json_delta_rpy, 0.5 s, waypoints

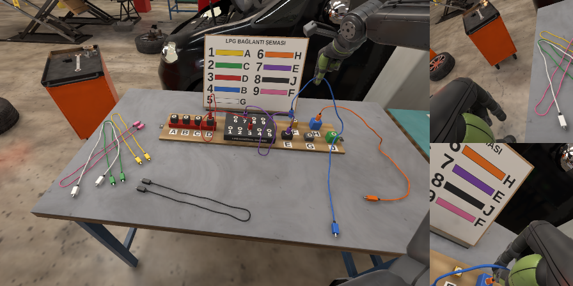R 585 -517 1062, 0 1 -100, 86 -51 0, 0, tips 12 43 123, 17 50 125, 6 45 63, -10 43 56, -22 42 51. L 491 398 1035, 3 -16 -99, -98 -18 0, 12, tips 15 -28 124, 15 -65 125, 6 -44 74, -10 -40 66, -21 -39 60. Base. Head -16 45. Camera 100 -23 1377, 67 -20 -71, -28 -96 0

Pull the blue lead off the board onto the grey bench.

{"right": {"position": {"x": 2.1, "y": 2.0, "z": 30.1}, "rotation": {"roll": 0.0, "pitch": 0.1, "yaw": 0.0}, "thumb": {"thumb_x": 6.8, "thumb_y": 28.5, "thumb_z": -14.3}, "index": {"index_x": 5.4, "index_y": -29.4, "index_z": -16.8}, "middle": {"middle_x": 0.0, "middle_y": -0.5, "middle_z": 0.3}, "ring": {"ring_x": -0.1, "ring_y": -0.4, "ring_z": 0.1}, "little": {"little_x": 0.6, "little_y": -0.8, "little_z": 0.8}}, "left": {"position": {"x": 0.0, "y": -0.2, "z": 0.1}, "index": {"index_x": -0.3, "index_y": -0.1, "index_z": -0.1}, "middle": {"middle_x": -0.1, "middle_y": -0.3, "middle_z": 0.2}, "ring": {"ring_x": -0.1, "ring_y": 0.1, "ring_z": -0.7}, "little": {"little_x": 0.3, "little_y": 0.0, "little_z": 0.1}}}
